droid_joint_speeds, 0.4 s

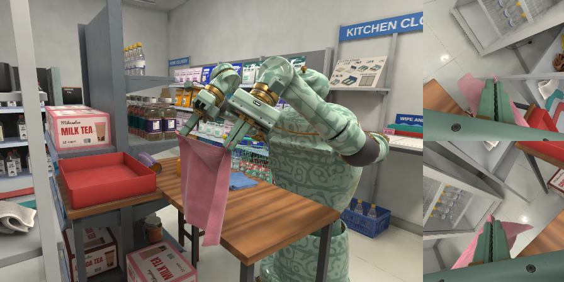R joints 137 8 -88 61 -141 103 69, 753 -61 252, 68 -9 -73, -58 -68 -45, 2. L joints 117 14 -48 64 86 -114 -70, 780 139 255, 68 -8 -73, 42 -77 48, 2. Torso joints 107. Base. Camera 1176 509 374, -67 -72 -20, -74 68 2

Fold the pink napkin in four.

[-0.21, 0.05, -0.01, 0.07, -0.01, -0.09, 0.10, 0.98, -0.18, 0.00, -0.05, -0.01, -0.08, 0.11, -0.06, 0.99, 0.000, 0.000, 0.000, 0.000]
